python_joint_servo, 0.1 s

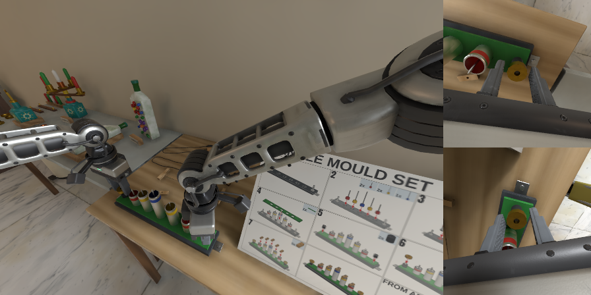R joints 112 -17 -119 93 -66 56 166, 303 125 843, 0 0 -100, -93 -36 0, 39. L joints 68 90 -79 110 -94 80 -165, 344 439 843, 0 0 -100, 9 100 0, 40. Torso joints 354. Base. Camera 124 27 1244, 78 25 -58, 30 -95 0
right.servo_j([1.961, -0.296, -2.070, 1.618, -1.157, 0.983, 2.890])
right.gripper.move(0.039)
left.servo_j([1.194, 1.565, -1.381, 1.917, -1.636, 1.395, -2.871])
left.gripper.move(0.040)
torso.move(0.354)
base.move(0.000, 0.000, 0.000)

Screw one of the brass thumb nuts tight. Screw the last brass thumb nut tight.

right.servo_j([1.960, -0.296, -2.069, 1.617, -1.157, 0.984, 2.886])
right.gripper.move(0.045)
left.servo_j([1.194, 1.565, -1.382, 1.917, -1.636, 1.395, -2.870])
